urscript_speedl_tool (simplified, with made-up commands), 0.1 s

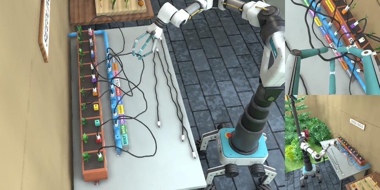R -27 1288 1301, -56 75 -35, -63 -10 77, 27, tips 0 -20 200, 17 10 199, -18 10 200. Base. Camera 2294, 0 78 62, 100 0 0

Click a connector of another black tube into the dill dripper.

speedl(in_tool([-0.013, -0.004, -0.030, 0.04, -0.31, 0.00]), a=5)
rq_move(215)
set_thumb([0.000, 0.000, 0.000])
set_index([0.000, 0.000, 0.000])
set_middle([0.000, 0.000, 0.000])
set_base([0.000, 0.000, 0.00])
